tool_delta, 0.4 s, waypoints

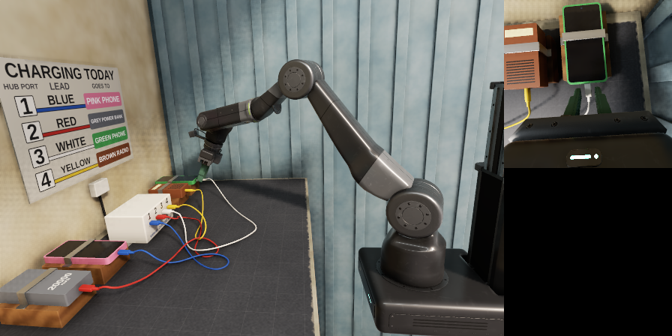R -215 314 1092, -42 90 7, 15 -1 99, 25. Base. Camera 371, -2 26 97, 100 7 0

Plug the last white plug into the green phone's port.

R499496479500500500495
